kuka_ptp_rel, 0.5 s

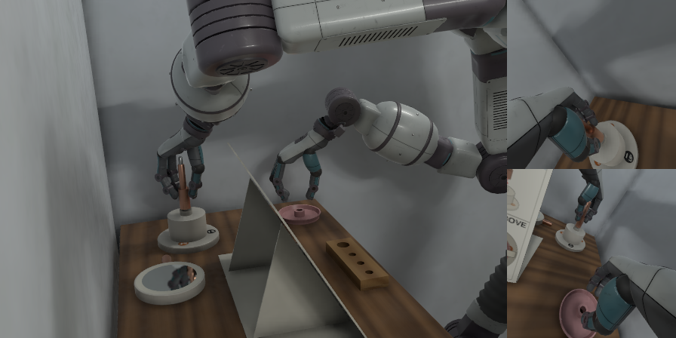R joints 3 16 1 136 8 -83 14, 472 -260 69, 1 0 -100, 100 -7 1, 44, tips 21 26 153, 34 90 155, 9 90 154. L joints 106 19 -111 95 47 -53 77, 732 -112 132, -1 0 -100, -94 34 1, 23, tips 22 -36 152, 34 -80 154, 9 -78 154. Torso joints 509. Base. Camera 386 1075 551, 14 -95 -29, -99 -13 -6

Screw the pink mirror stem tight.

R: PTP_REL {A1 -0.18, A2 -0.05, A3 -0.12, A4 -0.21, A5 -0.14, A6 0.17, A7 -0.01}
R: GRIP(44.0)
L: PTP_REL {A1 -5.48, A2 -10.42, A3 6.63, A4 -9.12, A5 4.38, A6 -35.86, A7 39.35}
L: GRIP(24.3)
L: SET_thumb({thumb_x -0.3, thumb_y -2.0, thumb_z 0.0})
L: SET_middle({middle_x 0.1, middle_y -2.6, middle_z -0.5})
SET_torso({t1 1.4})
